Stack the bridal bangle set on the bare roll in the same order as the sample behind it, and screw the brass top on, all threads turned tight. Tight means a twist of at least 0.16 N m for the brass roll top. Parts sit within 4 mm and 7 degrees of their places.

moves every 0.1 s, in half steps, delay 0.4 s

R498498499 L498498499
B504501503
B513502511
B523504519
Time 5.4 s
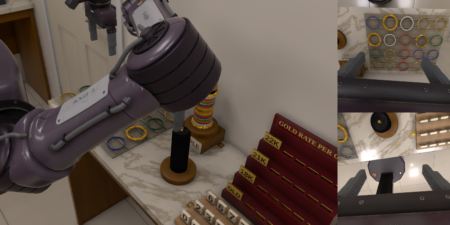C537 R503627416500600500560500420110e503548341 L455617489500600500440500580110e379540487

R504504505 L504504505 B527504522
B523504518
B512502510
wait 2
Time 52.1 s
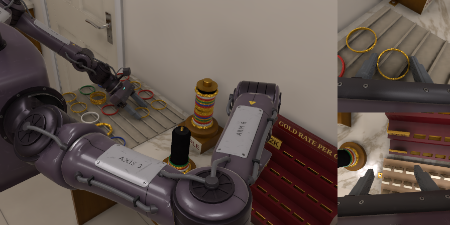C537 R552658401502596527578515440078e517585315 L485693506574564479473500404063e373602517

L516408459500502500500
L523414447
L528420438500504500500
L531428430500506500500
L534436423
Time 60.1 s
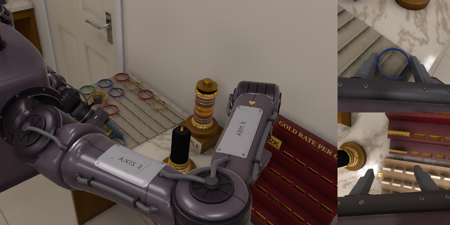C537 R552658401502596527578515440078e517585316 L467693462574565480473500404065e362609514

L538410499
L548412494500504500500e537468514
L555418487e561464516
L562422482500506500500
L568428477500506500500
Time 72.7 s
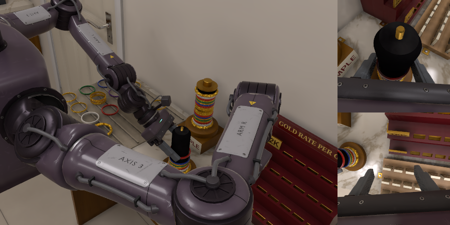C537 R552658400502596527578516440078e517584315 L519677435571564472463500407066e423598506

hold
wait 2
L481494508
L463490519
L440488535
L425490551500500500496
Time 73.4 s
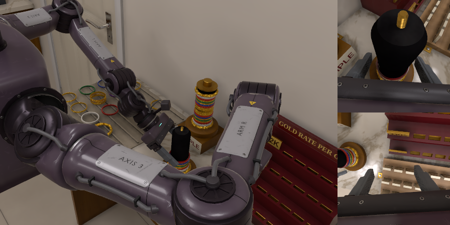C537 R552658401502596528578516440078e517584316 L519678435571564472463500407084e423599506

L423496564
L431500573500498500500e414486530
L442506582500496500500e414490522
L454510586e411506517
L462512592500496500500e413514511
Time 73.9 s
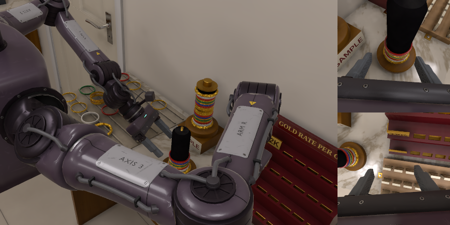C537 R551658401502596528578516440078e517584316 L503676446571565472463500407084e406596514

L473512598500494500500
L483512601500494500500
L491514599500496500500
Re504498505 L500512601500496500500e474514498
L509512600500494500500e488516499
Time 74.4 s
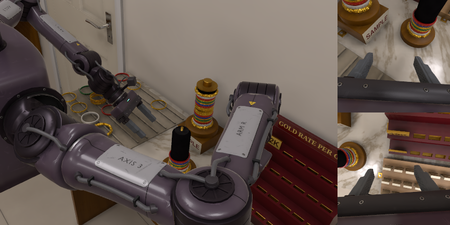C537 R552658401502596528578516440078e517584315 L492679471572564475467500406080e382596518

L514512599500494500500e507504501
L521508597501496498500
L525506595501496498500
L526506588
L521504567
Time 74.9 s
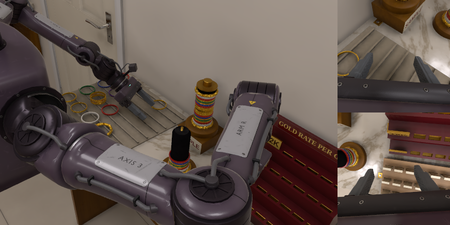C537 R552658401502596527578515440078e517585316 L493683499573564478471500404080e376598518

L516500545
L507498523
L501498506
hold
hold
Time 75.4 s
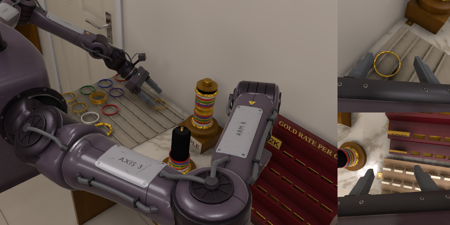C537 R552658401502596527578515440078e517585315 L499684520574564479473500404080e383599518

L504516498
L511534496
L510540497
L504534498500500500482
L500520497
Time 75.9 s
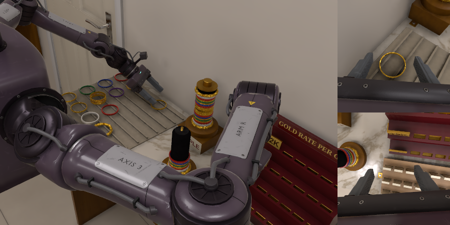C537 R551658401502596528578515440078e517585315 L500686521574564479473500404080e385600518

L498506499
L497500500
hold
hold
L497498500500500500496
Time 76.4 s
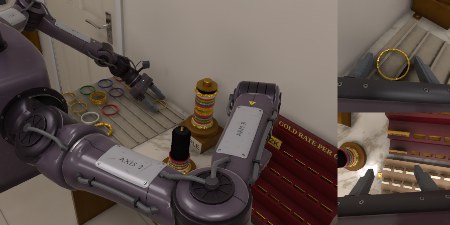C537 R552658401502596527578515440078e517585315 L502693520574564479473500404080e389605517

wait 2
L498478496
L496454489
L496426476
L498408460e478452503
L500406444500502500500
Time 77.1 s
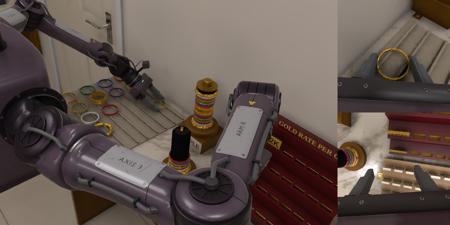C537 R552658401502596527578515440078e517585315 L502693520574564479473500404064e388604517

L504416430
L507426419500504500500
L509430413500506500500
L511440407
L512446403500504500500
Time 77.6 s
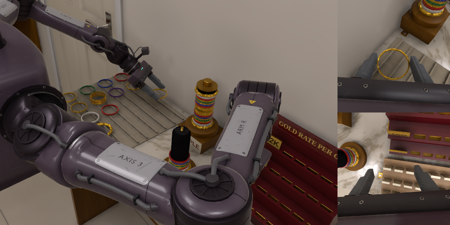C537 R551658401502596528578516440078e517584315 L502671510574564479473500404064e381593518

L514452400500506500500e535476497
L515458398499506502500e550476494
L518464395498506499500e557480491
L521468395498506499500
L521476395500504500500
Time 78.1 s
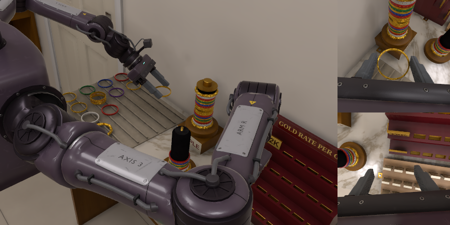C537 R552658401502596527578515440078e517584315 L505654485573564476469501405064e385587518

L522480396500504500500
L525490396
L529498401
L526506424e573498468
L521512453
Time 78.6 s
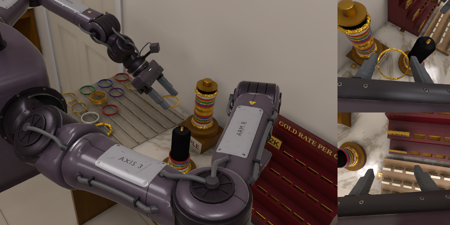C537 R552658401502596527578515440078e517584315 L511646456571565473464500407064e402582514

L510508477
hold
hold
hold
L497514500
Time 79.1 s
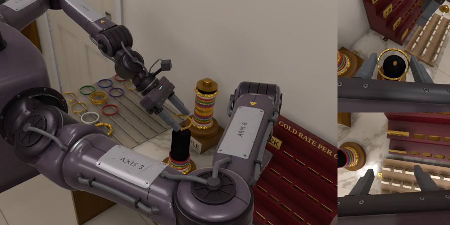C537 R552658400502596528578516440078e517584316 L519648435571565472463500407064e419582507

L499534502
L499554502
L496570502
L496584502
L496590499e518550493
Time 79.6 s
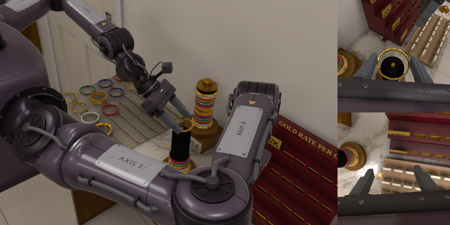C537 R552658400502596528578516440078e517584316 L519650435571564472463500407064e419584507

L496572499
L497548500501500498520
L497524500
L496508502
hold
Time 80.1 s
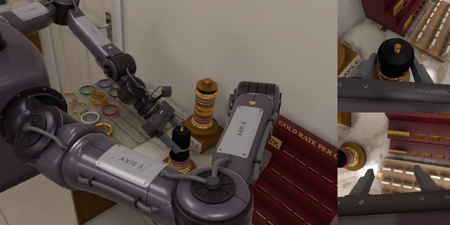C537 R552658401502596527578515440078e517585315 L519671435571564472463500407064e423596506

L497498500
hold
hold
hold
hold
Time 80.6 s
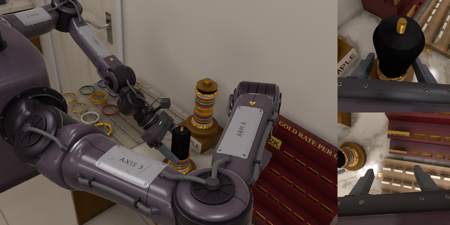C537 R552658401502596528578516440078e517585315 L519676436571564472463500407084e423598506

L477494510
L453490522500500500496
L433490541
L418492558
L413494570e401482537
L414498575e394484529
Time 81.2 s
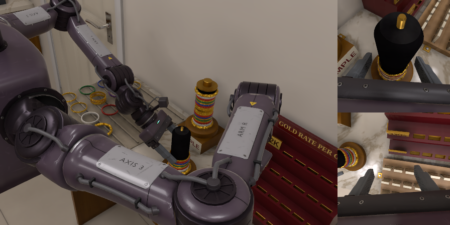C537 R552658400502596528578516440078e517585316 L515675438571564472464500407084e419597509

L420500577e382502522
L423504580500498500500e375514512
L426506582500496500500e374518496
L428508586499496502500e377516489
L429508589499494502500e392504480
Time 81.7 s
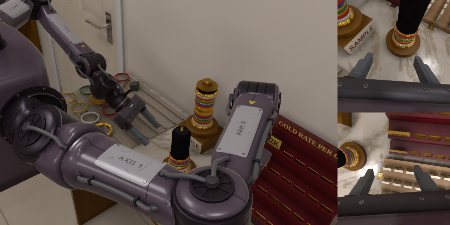C537 R552658401502596528578516440078e517584316 L492674457572564472464500407080e389594518

L432510589500494500500e405502472
L434510588500496500500e410508466
L434512588500496500500
L433512590500494500500
L435512591
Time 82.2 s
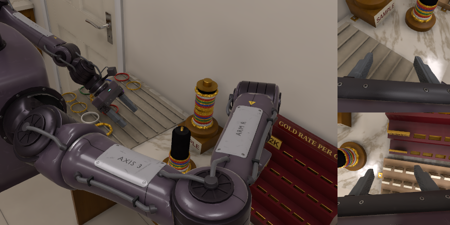C537 R551658401502596528578516440078e517585316 L473676480573564475468500405080e356597513

L436512590500496500500
L436514587
L434514585500498500500
L435514581
L447508565
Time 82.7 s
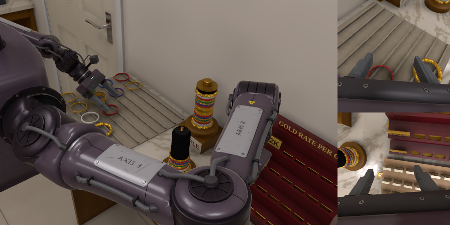C537 R551658401502596528578515440078e517584316 L455680506574564478472500404080e338598504

L463506545
L480504523502498501500
hold
hold
hold
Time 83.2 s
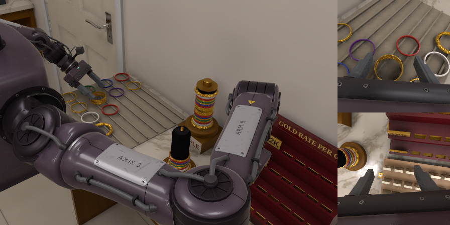C537 R551658401502596527578515440078e517584316 L439683525574564478472500404080e334598500

hold
hold
L500498497
hold
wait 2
L505516496
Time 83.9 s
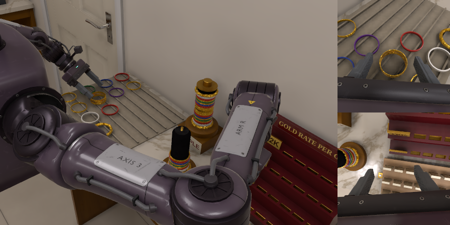C537 R551658401502596527578515440078e517584316 L439683526574564479473500404080e334598500

L512534494
L511538496
L504534498500500500482
L500520497
L500508497
hold
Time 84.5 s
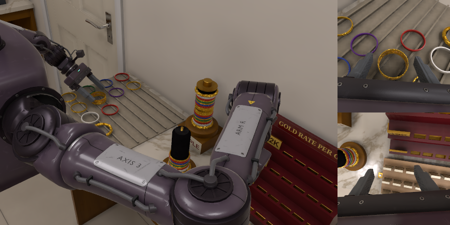C537 R551658401502596527578515440078e517584316 L441689525574564479473500404080e338598503

L498498499
L498498499500500500497
hold
hold
hold
L500478497
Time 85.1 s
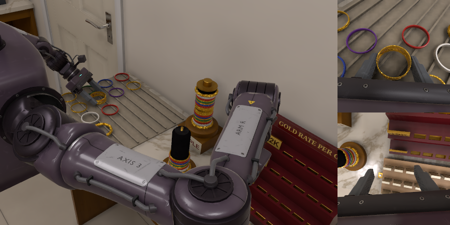C537 R551658401502596527578515440078e517584316 L441692525574564479473500404064e339599504

L503456492
L515432481
L524416468
L537416455
L546424444500502500500
L552434436
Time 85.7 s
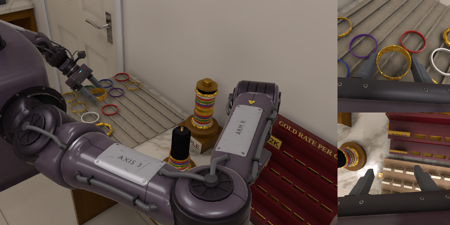C537 R551658401502596527578515440078e517584316 L443684523574564479473500404064e336598502

L556440434500502500500
L559448430500504500500
L561452428
L560456425498504499500
Re502500504 L561462424498504499500e557486537
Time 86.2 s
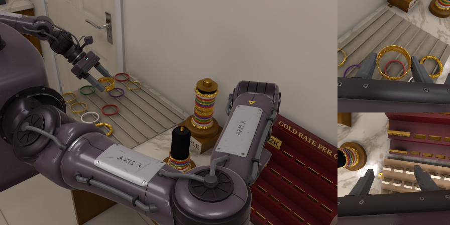C537 R551658401502596527578515440078e517584316 L456664508573565479472500404064e335597501

L563466422501504498500e569482538
L564468423501504498500e580480537
L564472420500504500500
L564474420500504500500
L564476420498504499500
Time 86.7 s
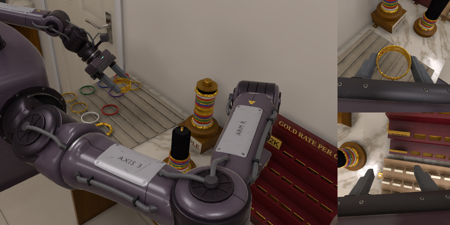C537 R551658401502596527578515440078e517585316 L473653488573564476469500405064e349594510

L564480423498504499500
L564482423e611480507
L564484420501502498500e616478496
L564488420501504498500
L564492420
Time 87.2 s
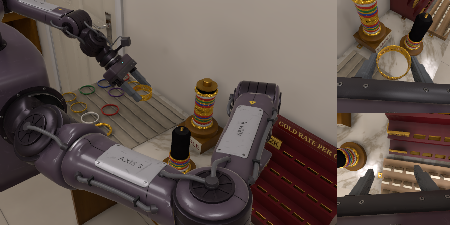C537 R552658401502596527578515440078e517585316 L492646466572564473465499406064e375590518

L563498422
L560504425
L547508443e578500467
L529508462
L512504481
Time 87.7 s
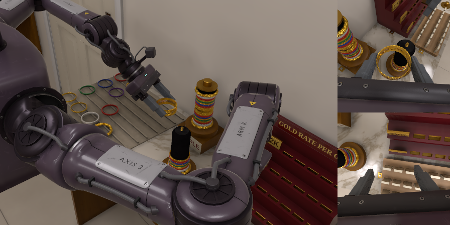C537 R552658400502596527578515440078e517585315 L511644444571564472463500407064e406586514

hold
hold
hold
L497500500
hold
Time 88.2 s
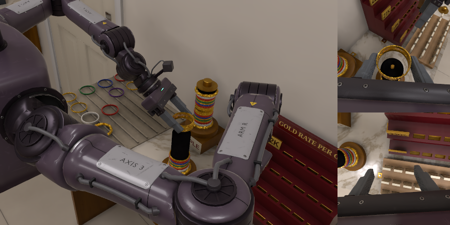C537 R552658400502596528578516440078e517585315 L519646435571564472463500407064e418587508

L496500502
hold
hold
hold
hold
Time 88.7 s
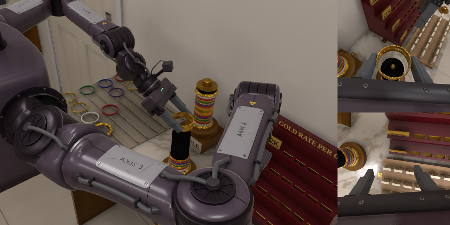C537 R552658400502596528578516440078e517585315 L519647435571564472463500407064e418587508

L497514500
L497534500
L496552499
L497566500
L497582500
L497588500
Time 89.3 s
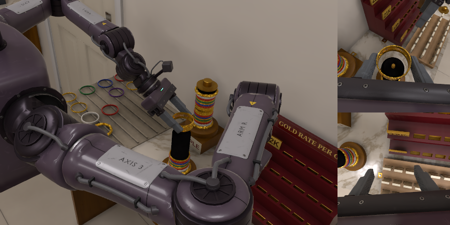C537 R552658400502596528578516440078e517585315 L519649435571564472463500407064e418589509

L496570499
L496546499500500500520e508524493
L497524500e506510495
Le504500498
hold
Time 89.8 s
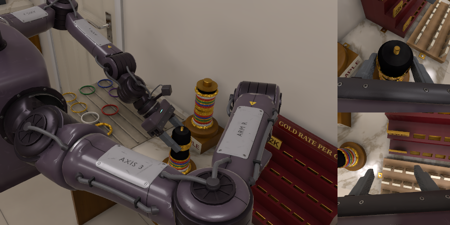C537 R552658401502596528578516440078e517585315 L519670435571564472463500407064e420601508

L496498499
hold
hold
hold
hold
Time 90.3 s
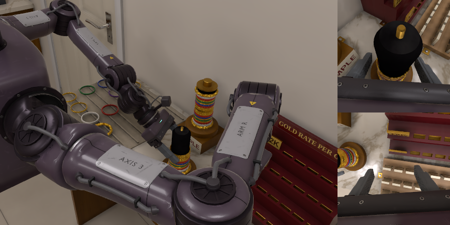C537 R552658400502596528578516440078e517585315 L519675435571564472463500407084e421602507

hold
hold
L497496500
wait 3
L475498509
L453500519500500500496
L426502531
L405502538
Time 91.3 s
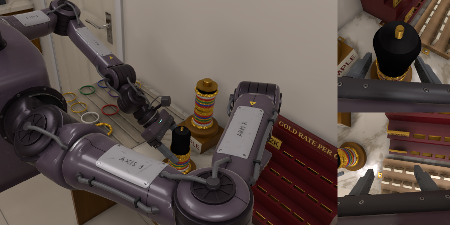C537 R552658401502596528578516440078e517585315 L519675435571564472463500407084e421602507

L397502542
L396504543
L397506545500498500500e387492519
L399508546e383490508
L401506547500498500500e364502496
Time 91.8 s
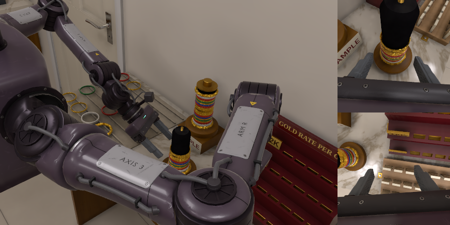C537 R552658401502596528578516440078e517585315 L501675443571564472463500407080e401601516

L402506548500496500500e352512479
L401506550
L401506553500496500500
L404508555500496500500
L405510558500496500500
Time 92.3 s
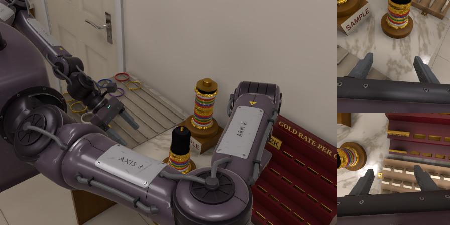C537 R552658400502596528578516440078e517585315 L474677455572564473465500406080e364601516

L407510562500494500500
L410508564
L413508570499496502500
L418510573499496502500
L426512582500496500500e473488456
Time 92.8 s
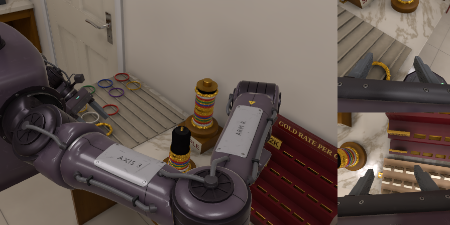C537 R551658401502596528578516440078e517584316 L447679470573564476469500405080e328597495

L437512588e486498476
L457512595500498500500
L477512598
L499510580
L514506554
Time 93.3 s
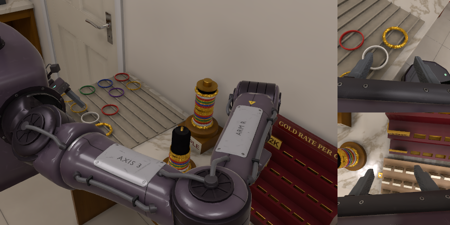C537 R551658401502596527578515440078e517585316 L425681491574564479472500404080e317593479

L510502526
hold
hold
hold
hold
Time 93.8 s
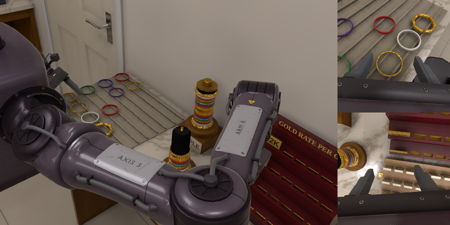C537 R552658401502596527578515440078e517585316 L422684512574564479472499404080e321594487

hold
L501500498
L501500496
hold
hold
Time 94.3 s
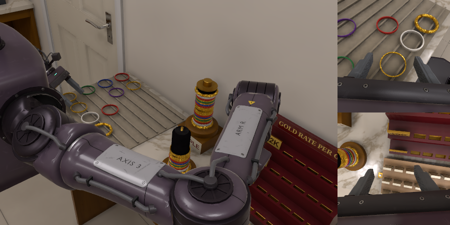C537 R551658401502596527578515440078e517585316 L422684512574564479473500404080e321594487

L498500499
hold
L502508497
L508524496
L511536496
L507538498
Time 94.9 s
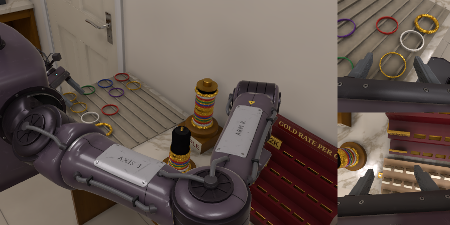C537 R551658401502596527578515440078e517585316 L423684512574564479473500404080e322594487

L502528497500500500482
L500514497
hold
hold
hold
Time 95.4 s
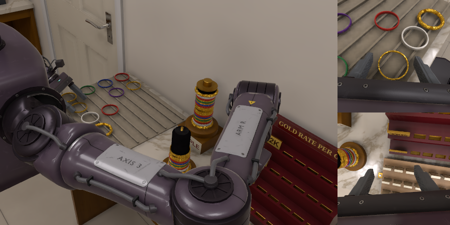C537 R552658401502596527578515440078e517585316 L425692511574564479473500404080e326596493

hold
L500498500500500500497
hold
hold
hold
L506480499
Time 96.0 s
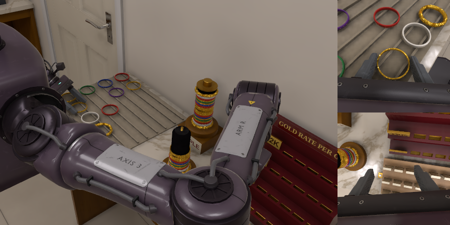C537 R551658401502596527578515440078e517585316 L425693511574564479473499404064e326596493

L517460498
L534442488e490504490
L553430478
L567430466
L573438458
L575444455500502500500
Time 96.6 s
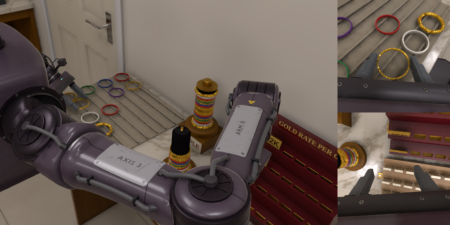C537 R551658401502596527578515440078e517585316 L429686511574564479473499404064e325596491

L576448450
L577452446501504498500
L578456444
L578458444500504500500
L578460441
